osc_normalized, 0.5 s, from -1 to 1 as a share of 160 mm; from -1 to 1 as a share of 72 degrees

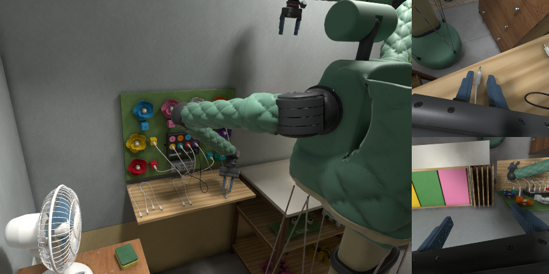R 660 -338 883, 0 0 -100, 0 100 0, 110. L 597 44 48, -43 44 -79, 71 70 0, 26. Base. Camera -402 910 906, 76 -53 -38, -56 -83 5

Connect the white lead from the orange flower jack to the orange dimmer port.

[0.000, 0.000, 0.000, 0.000, 0.000, 0.000, -1.00, -0.004, -0.002, -0.146, 0.000, 0.000, 0.000, 0.52, 0.000, 0.000, 0.000]
